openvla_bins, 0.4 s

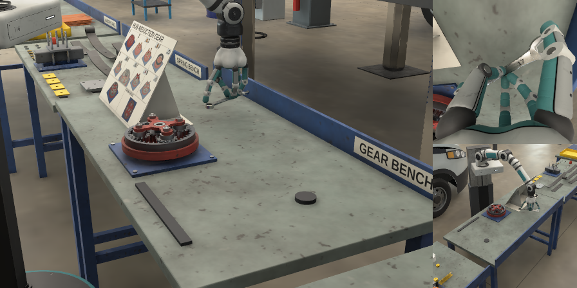R 45 -158 1768, 2 93 36, 80 20 -56, 7, tips 0 -11 145, 90 -29 145, 6 11 146, -6 10 146, -89 -29 145. Base. Camera 584, -2 -93 -37

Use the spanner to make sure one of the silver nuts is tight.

126 129 110 128 95 115 0 128 128 128 128 128 128 128 128 128 128 128 128 128 128 128 128 128 128
